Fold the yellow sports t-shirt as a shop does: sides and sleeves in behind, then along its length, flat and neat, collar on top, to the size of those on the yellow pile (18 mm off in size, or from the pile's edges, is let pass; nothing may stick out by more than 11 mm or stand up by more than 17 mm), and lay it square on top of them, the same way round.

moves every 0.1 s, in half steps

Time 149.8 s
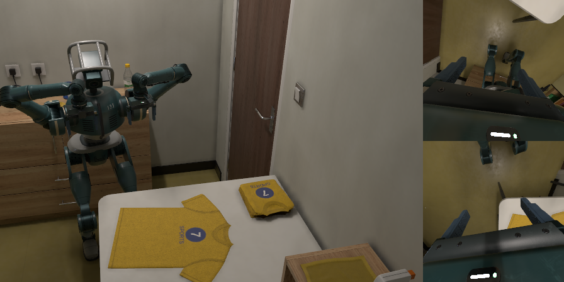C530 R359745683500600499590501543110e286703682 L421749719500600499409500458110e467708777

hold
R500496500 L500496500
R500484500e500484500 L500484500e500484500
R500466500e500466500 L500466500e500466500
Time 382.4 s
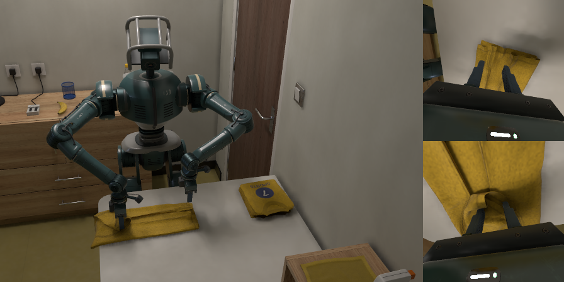C530 R412816608500600500523500403040e354717625 L481796632495598517523518404039e541717665

R485500489
R484500487
R484500487
R483500489
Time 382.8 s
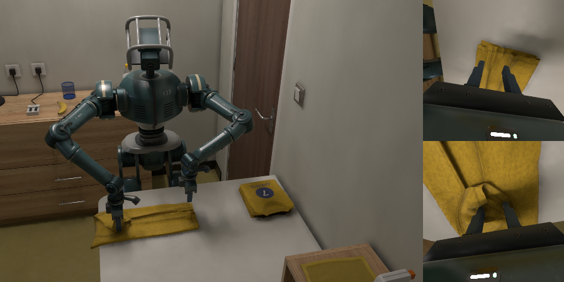C530 R409817605500600500523500403040e352717626 L481796632495598517523518404039e541717665

R481500487
R481500487
R483500486e487508506
R481500487e485514507
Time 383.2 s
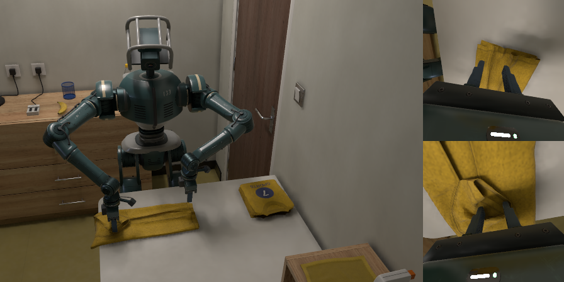C530 R405817602500600500523500403039e349718627 L481796632495598517523518404039e541717665

R483500489
R488496489
R489478491 L500500500
R492458491500498500500
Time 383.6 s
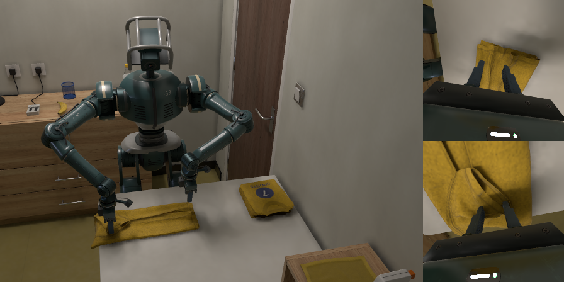C530 R402815600500600500523500403039e346718628 L481796632495598517523518404039e541717665

R498448494500496500500
R505450496500494500500
R510450497500492500500
R513452500501492502500
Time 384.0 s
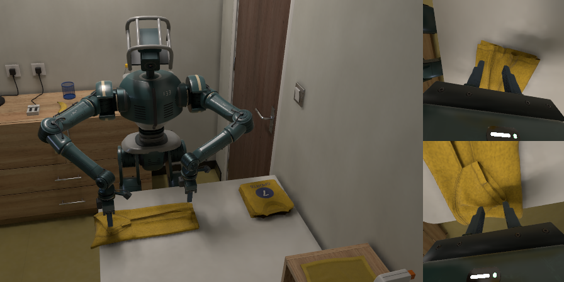C530 R402805599500600500527500404040e344713629 L481796632495598517523518404039e541717665

R518454503501492502500
R522458505500492500500
R514476504
R504492502
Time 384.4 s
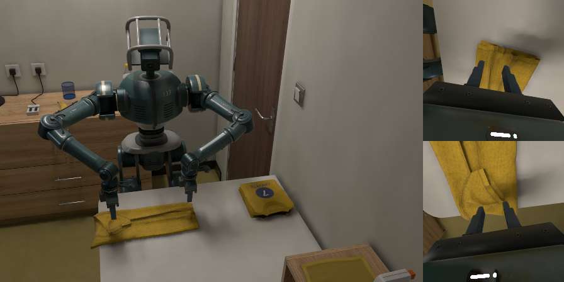C530 R406796600499600500532500405040e344709629 L481796632495598517523518404039e541717665

hold
hold
B499499500
B497495501
B494490502
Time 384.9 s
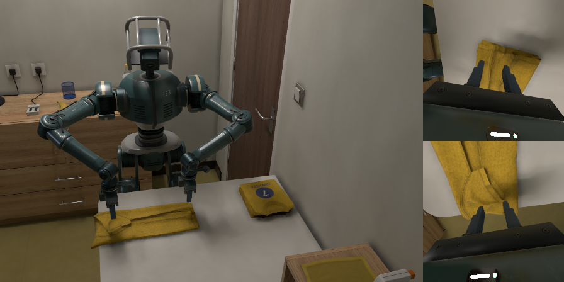C530 R405796600499600500532500405040e344709629 L480796633495598517524518404039e540717666

B490484504
B486479505
B484475506
B482471506
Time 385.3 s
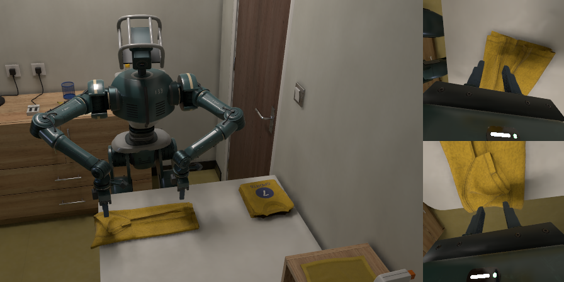C530 R396796603499600500534500406040e336709631 L471796637495598517525518405039e531717670

B480468507
B477465508
B476464508
B476463509
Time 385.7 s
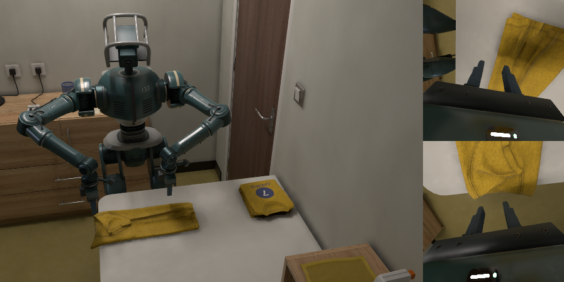C530 R382796608500600500536500407040e321709635 L456796644495598517527518405039e516717678

R500500500 B477463509
B477463508
B478465507
B479467507
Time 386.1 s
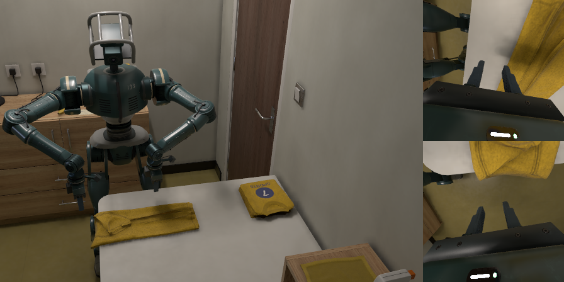C530 R367796613500600500538500407040e306709637 L440796650494598517530518406039e500717686

B481470507
B483474506
B486478505
B489483504
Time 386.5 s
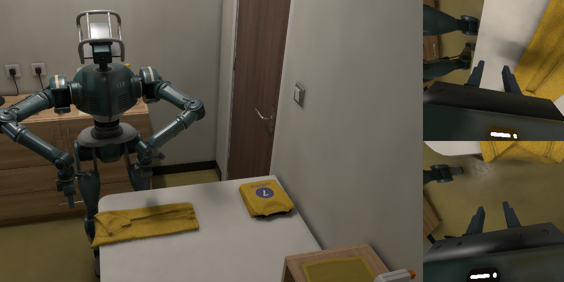C530 R357796616500600500540500408040e295709640 L430796654494598517531518407039e487717691

B492488503
B496494502
hold
B500498502
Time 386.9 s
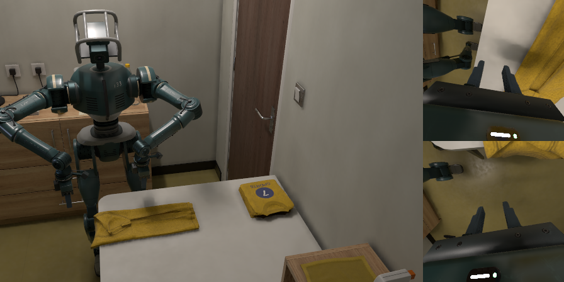C530 R355796616500600500540500408040e291709640 L427796655494598517532518407039e484717693

B500496504
B501494507
B501492509
B501489512
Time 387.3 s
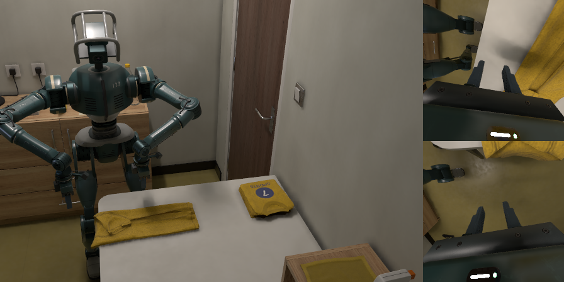C530 R355796614499600500542500409040e291709637 L427796655493598517534518408039e483717694

B501487514
B501485517
B501483519
B502481521
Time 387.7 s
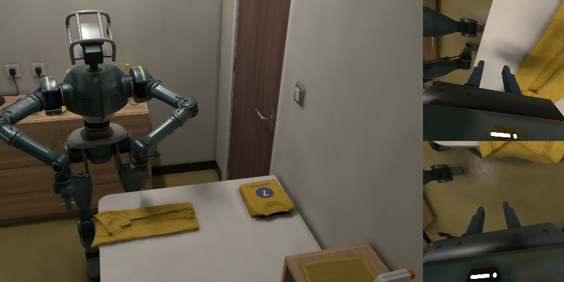C530 R356796612499600500546500411040e291709631 L425796656493598516538518409039e479717697

B502479523
B502477526
B503475528
B503474530
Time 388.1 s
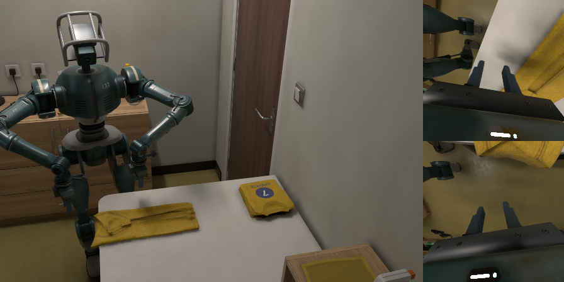C530 R357796606500600500553500416040e291709621 L423796656491598516545518413039e474717701

B503472532
B503471533
B504469535
B504468537
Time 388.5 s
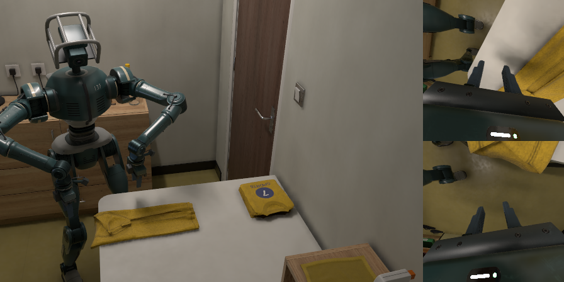C530 R359796599500600500562500421040e292709608 L420796656490598515554518418039e466717706

B504467538
B504465539
B504464541
B504463542
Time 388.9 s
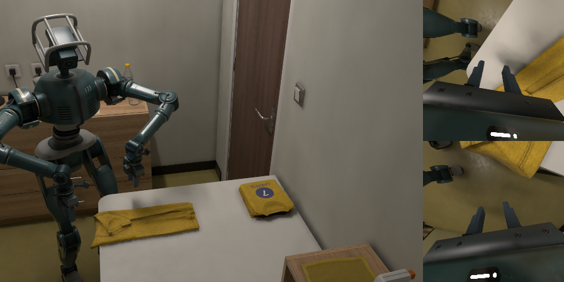C530 R363796592500600500571500429040e295709593 L416796655488598513563518425039e456717710

B504462543
B505461544
B505460545
B505460546
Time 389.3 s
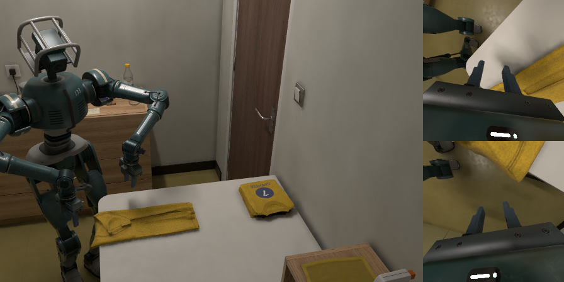C530 R368796585500600500579500439040e300709577 L412796654486598512573518434039e445717714

B505459547
B505459546
B505459546
B505459547
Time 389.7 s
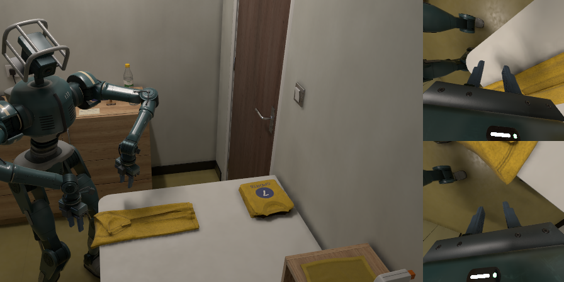C530 R373796578500600500586500449040e307709561 L409796653485598510580518443039e432717716

B505459547
B505459546
B505459546
B505459546
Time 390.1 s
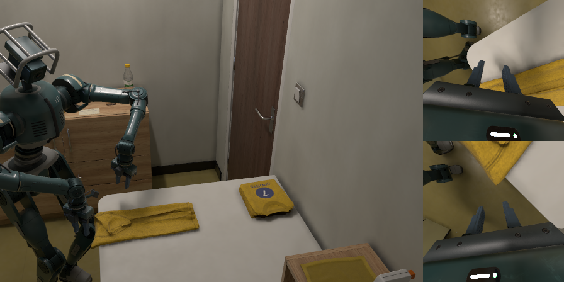C530 R381796571500600500593500463040e318709545 L405796650484598507588518456039e420717717

B504460546
B504461545
B505461545
B505462543
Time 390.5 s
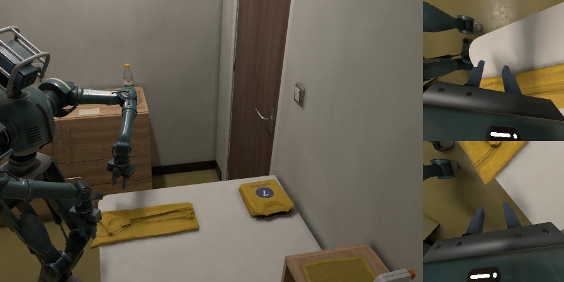C530 R388796567500600499597500476040e329709532 L401796648483598505593518468039e407717716

B504463541
B504464541
B504465540
B504466538
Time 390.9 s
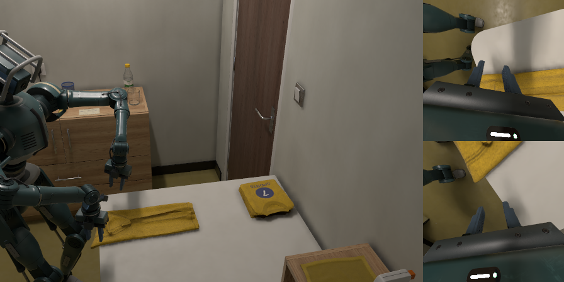C530 R396796563500600499599500488040e341709521 L399796645482598503596518480039e396717713

B504468536
B504469535
B503470534
B503472532
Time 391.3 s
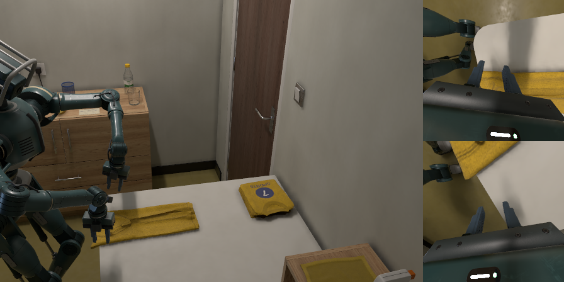C530 R402796560500600499600500498040e353709513 L397796643482598501598518490039e387717710

B503474530
B502475528
B502477526
B502479523
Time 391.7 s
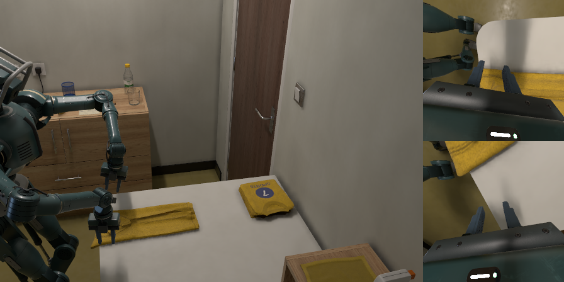C530 R407796559500600500600500506040e362709508 L395796640482598500598518498039e380717707

B502482521
B502484519
B501485517
B501487514
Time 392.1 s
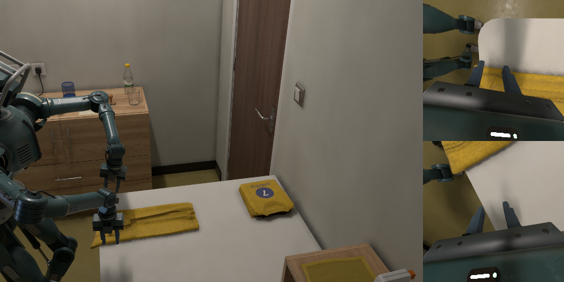C530 R411796558500600499599500512040e369709505 L395796639482598499598518503039e375717704

B501489512
B501492510
B500494507
B500496504
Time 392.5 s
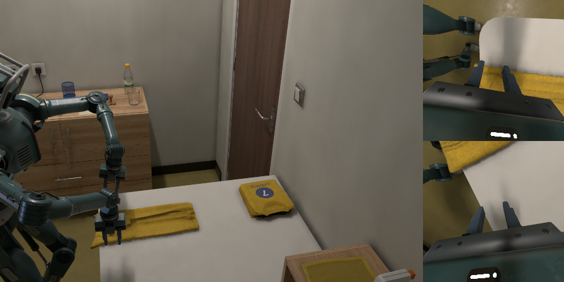C530 R413796558500600499599500514040e373709503 L394796638482598498598518506039e373717703

hold
hold
hold
hold
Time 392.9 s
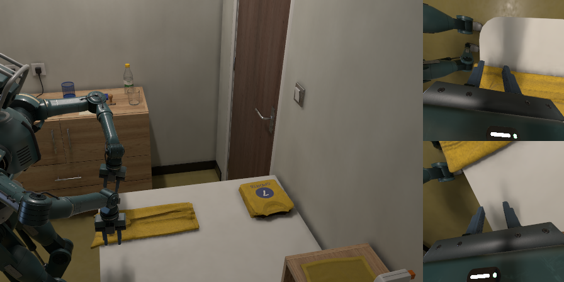C530 R413796558500600499599500514040e373709503 L394796638482598498598518506039e373717703

hold
B501499501
B506495504
B514488508
B522481513
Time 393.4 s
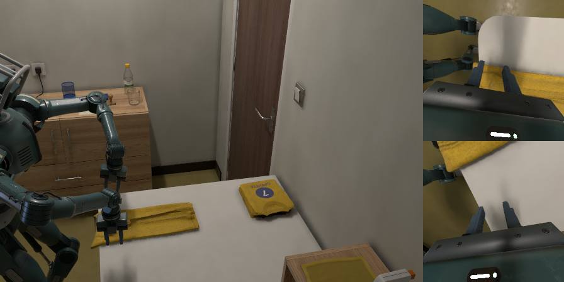C530 R416796558500600499599500516040e377709502 L396796638482598498598518507039e374717701

B529476518
B534472522
B539468524
B541466525
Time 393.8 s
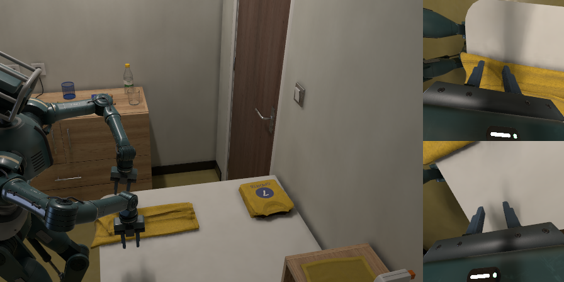C530 R431796555500600499598500521040e398709497 L407796634482598497598518512039e383717696

B541466526
B540467525
B537470523
B532474520
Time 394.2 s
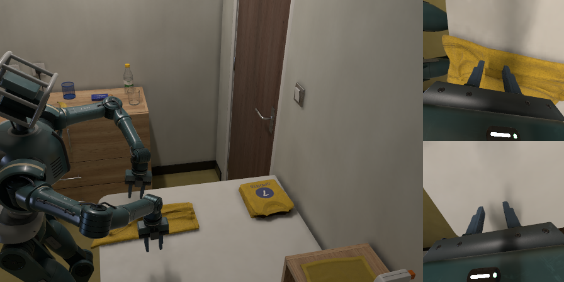C530 R455796552500600500596500529040e424709492 L425796628483598496596518520039e395717689

B525479516
B518485511
B510491507
hold
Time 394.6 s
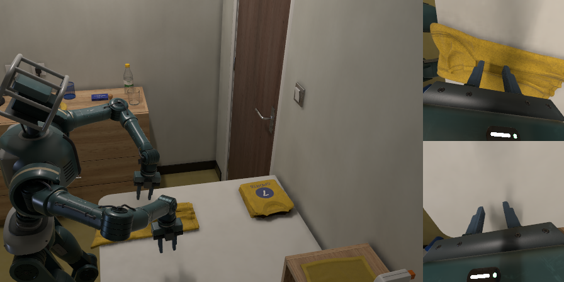C530 R466796551500600500595500532040e437709490 L434796627483598495596518524039e400717686

hold
hold
hold
hold
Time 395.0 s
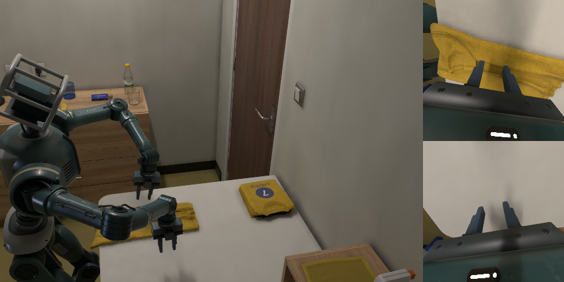C530 R466796551500600500595500532040e437709490 L433796627483598495596518524039e400717686

R506500535503502500500 L527500511499500496500
R511500572507504502500 L553500523495500491503
R514502588508504504500 L566502528494500490500
R516502584507504502503 L563502528495498488500
